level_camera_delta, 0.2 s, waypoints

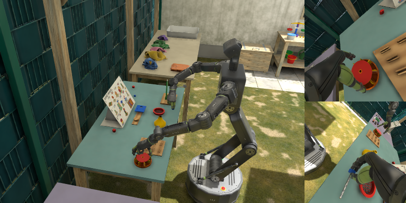R 210 1208 1911, 1 100 5, -15 5 -99, 8, tips 16 34 124, 24 57 125, 7 57 125, -10 43 56, -22 42 51. L -38 1209 1307, 1 100 0, 99 -1 -14, 96, tips 15 12 123, 24 -106 124, 6 -106 125, -10 -40 66, -22 -39 60. Base. Camera 1282, 1 52 86, 100 -2 0

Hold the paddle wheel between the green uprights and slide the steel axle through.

R500500500500500500492t501514496i498494498m499493497r500500500l501499501 L501504500t500500500i500501500m500500500r500500500l500500500 B500500500
